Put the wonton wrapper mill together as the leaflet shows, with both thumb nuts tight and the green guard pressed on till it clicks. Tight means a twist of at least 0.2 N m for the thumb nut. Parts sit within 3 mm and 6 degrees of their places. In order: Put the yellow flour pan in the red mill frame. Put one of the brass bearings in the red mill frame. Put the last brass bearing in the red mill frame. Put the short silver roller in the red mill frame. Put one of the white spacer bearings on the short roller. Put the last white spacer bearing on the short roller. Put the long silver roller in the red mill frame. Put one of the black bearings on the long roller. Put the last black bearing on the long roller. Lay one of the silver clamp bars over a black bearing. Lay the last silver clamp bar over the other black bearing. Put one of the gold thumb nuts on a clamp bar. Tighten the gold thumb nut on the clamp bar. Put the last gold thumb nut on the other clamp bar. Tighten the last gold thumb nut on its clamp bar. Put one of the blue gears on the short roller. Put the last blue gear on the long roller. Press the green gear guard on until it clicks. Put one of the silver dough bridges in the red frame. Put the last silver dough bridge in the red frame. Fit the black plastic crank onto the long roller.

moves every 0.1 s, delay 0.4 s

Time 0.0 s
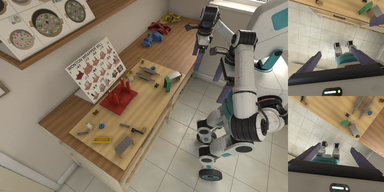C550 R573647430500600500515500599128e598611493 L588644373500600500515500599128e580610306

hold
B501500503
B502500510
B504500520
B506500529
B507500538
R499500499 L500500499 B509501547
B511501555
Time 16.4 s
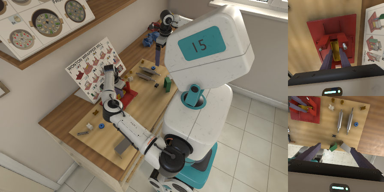C550 R530664458500600500551500586128e599624468 L458717427509598515414500551029e467644344

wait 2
L499503500
L499505500500501500500
L499505500
L500504500
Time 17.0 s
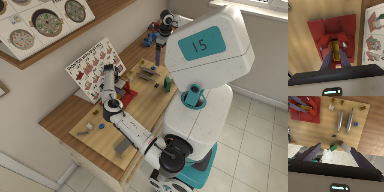C550 R530664458500600500551500586128e599624468 L458717427509598515414500551029e467644344

hold
hold
L500500500
L500497500
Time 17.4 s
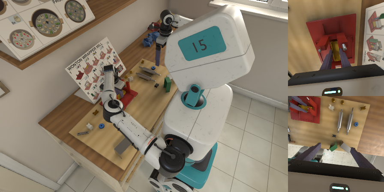C550 R530664458500600500551500586128e599624468 L458718427509598515415500552029e467645344

L500495500
L500495500
hold
hold
L500500500
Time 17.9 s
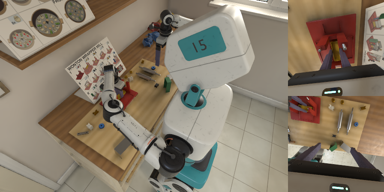C550 R530664458500600500551500586128e599624468 L458718427509598515414500552029e467645344

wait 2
L500502500499499501500
L501505500
L501505500
L500504500
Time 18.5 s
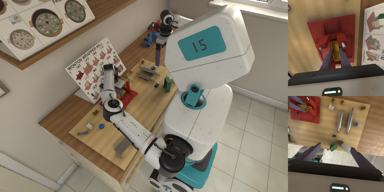C550 R530664458500600500551500586128e599624468 L458717427509598515415500552029e467644344

hold
hold
L500498500
L500495500
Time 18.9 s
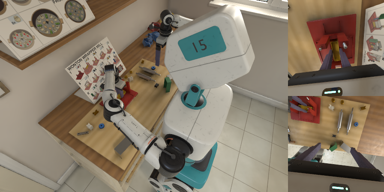C550 R530664458500600500551500586128e599624468 L458718427509599515414500551029e468645344

L500494500
L500496500
L500498500
hold
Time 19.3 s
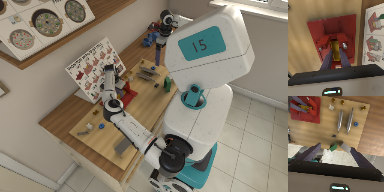C550 R530664458500600500551500586128e599624468 L458717427508599514414500551029e468644344

hold
hold
hold
L500503500
L500505500
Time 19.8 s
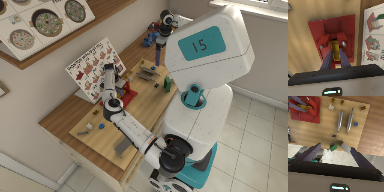C550 R530664458500600500551500586128e599624468 L458716427508599514414500551029e468644344

L500505500
L500504500
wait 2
L500501500500500500514
L500501500500500500509
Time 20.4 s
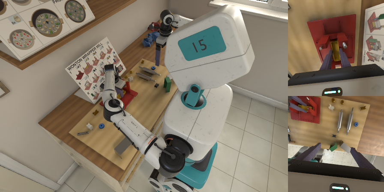C550 R530664458500600500551500586128e599624468 L458718427508599514414500551029e468645344

hold
L499500500
hold
hold
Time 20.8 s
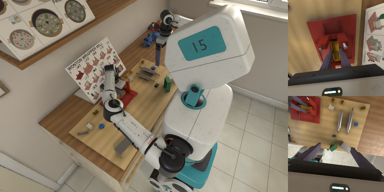C550 R530664458500600500551500586128e599624468 L458718427509599515414500551041e468645344

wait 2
R497501506500501500460 L500492500
R493502515501504500460 L500482499
R487509528501508500460 L500467496499500500500e501477499
R481516539502513500460 L499455492498500501500e501471495
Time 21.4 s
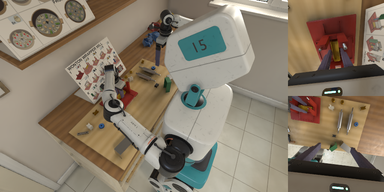C550 R530664458500600500551500586128e599624468 L458718427508599514414500551038e468645344

R478521546503518500460 L497449482497500502500
R476524549504522500460 L496450471497500502500
R475527549505524501478e477498501 L495455460496500501500
R475528549505526501500e475499500 L494463452495500501500
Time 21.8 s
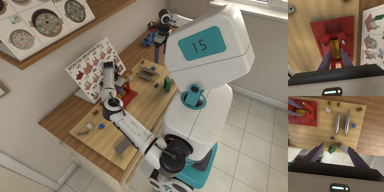C550 R526666467500600501559499581087e595624468 L458707426508599514414500551038e468636343

R476529549505527502500 L493473446496500502500
R477532548506527502500 L492481441496500502500
R477533547506527503500 L492489439495500501500
R478535546506526503500 L493496440495500501500
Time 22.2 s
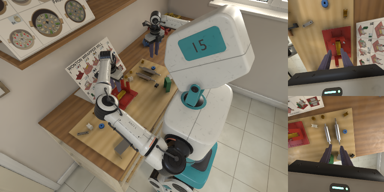C550 R515677488502600505582496556034e584624469 L456686412505599509414499551038e462623329

R479538543505524503500 L494503448496500501500
R480540539505521503500 L495507458497500500500
R484538531505517503500 L496509471e497501476
R489533522504512503500 L498509482
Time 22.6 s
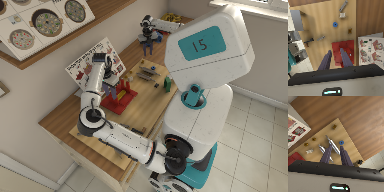C550 R505692509503599511598495518034e568629468 L453679386501600504414499551038e455617306

R494525514503508502500 L500507491499500500500
R496518507502505501500 L500505496
R497510503 L499503499499500500500
R499505501
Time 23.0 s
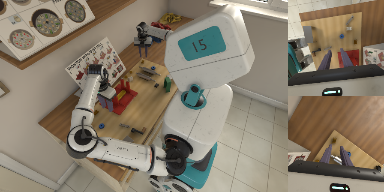C550 R498708524504599515599498489034e551641464 L451681370500600501414499551038e453618294

R500503500
hold
R500500501
hold
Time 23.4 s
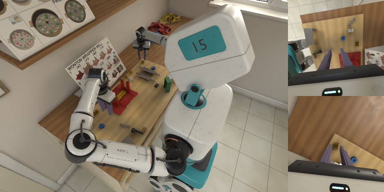C550 R496715527503598517598500482034e548645462 L451683368500600500414500551038e453618293

hold
R500504501
R501509502
R501513501 L500501500
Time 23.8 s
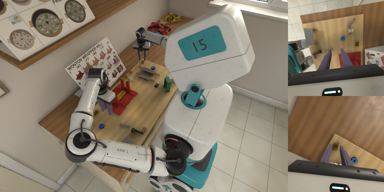C550 R497716527503598517598500483034e548645462 L451683368500600500414500551038e453618293

R500515501
R500513501
R500510500
R500506500
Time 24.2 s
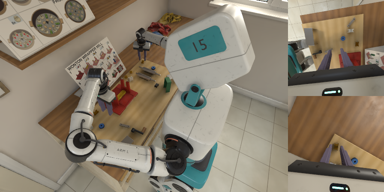C550 R497718528503598517598500483034e547647462 L451683368500600500414500551038e453619293

R500503500
R500501500
hold
R500500500500500501476
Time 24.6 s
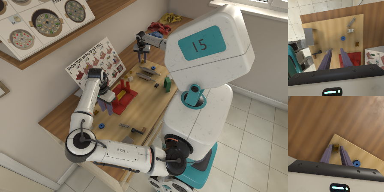C550 R497724528503598517598500483034e546649462 L451684368500600500414500551038e453619293

R500500500
hold
hold
hold
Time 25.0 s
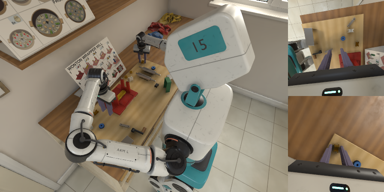C550 R497724528503598517598500483034e547649462 L451684368500600500414500551038e453619293

hold
hold
hold
hold
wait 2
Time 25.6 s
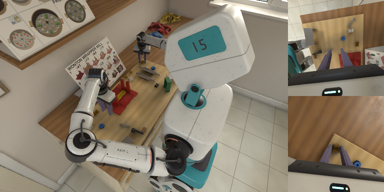C550 R497724528502598517598501483033e547649462 L451684368500600500414500551038e453619293

hold
R500493500
R499483499499499500500
R497470491499495499500
R493460481499490499500
R490459469499485500500
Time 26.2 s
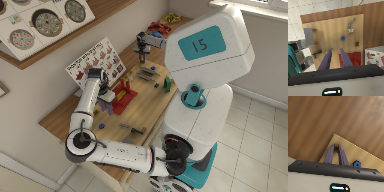C550 R497724528502598517598501483018e548648463 L451684368500600500414500551038e453619293

R486464458498482500500
R483470451498480499500e516476501
R482475447498478499500e510479499 L500500500
R481480446498476500500e506484498
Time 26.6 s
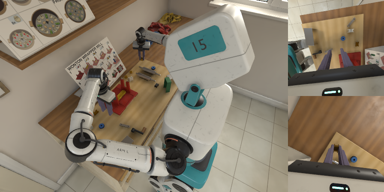C550 R494709522501599517600500494018e555638466 L451684368500600500414500551038e453619293

R480483445498475500500
R480485444498475500500
R479487443499475500500
R479490443500476501500
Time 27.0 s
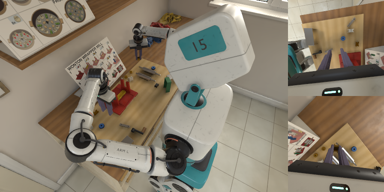C550 R487697500496599515597499526018e561628466 L451684368500600500414500551038e453619293

R480492443500478501500
R480494444500480501500e484491490
R481497446500482500500
R484500453500486500500
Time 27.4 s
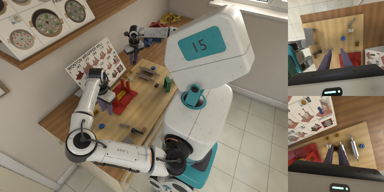C550 R478690475491599512580500560018e559625464 L451683368500600500414500551038e453619293

R487504463500490501500
R492507477500494501500
R496508489
R499508497499499500500
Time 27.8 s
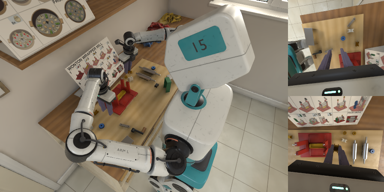C550 R469688451487599510558500581018e551622459 L451683368500600500414500551038e453619293

R500507500
R500505500
R500503500
R500502500
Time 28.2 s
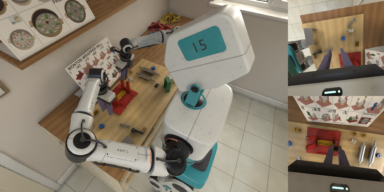C550 R466691442486599509552500585018e548623458 L451684368500600500414500551038e453619293

hold
hold
hold
hold
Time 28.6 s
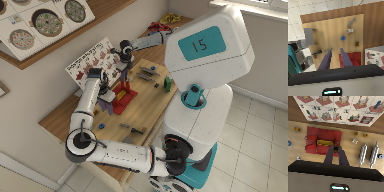C550 R466693442486599508552500586018e548624458 L451684368500600500414500551038e453619293

R501502501501500501500
R502505501
R501507501
R500509500
R500513500
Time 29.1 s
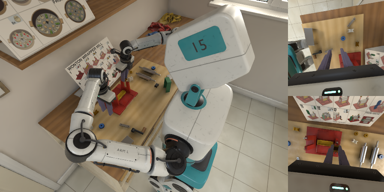C550 R466694442486599508552500586018e548624458 L451684368500600500414500551038e453619293

R500517500
R500520500
R500522500
R500521500e499505501
